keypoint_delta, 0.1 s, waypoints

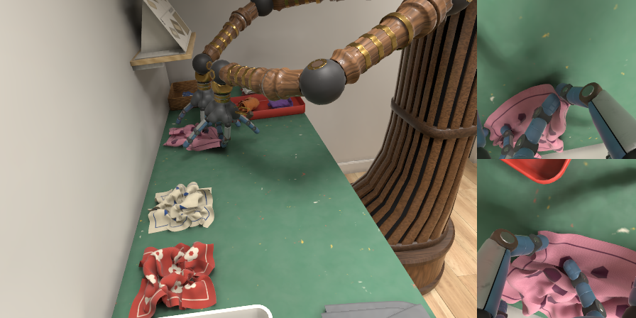R -204 618 1312, -7 100 2, -17 1 -99, 40, tips 0 -30 179, 140 0 161, 0 30 179, -140 0 161. L -124 590 1097, -12 99 9, 36 13 -93, 0, tips 0 12 180, 146 0 157, 0 -5 172, -146 0 157. Base. Camera 644, -5 52 85, 99 10 0

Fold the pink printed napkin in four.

R500510500500500495501500504t500500500i500500500m500500500r500500500 L499500500500499501501499501t500491495m500513491 B500500500
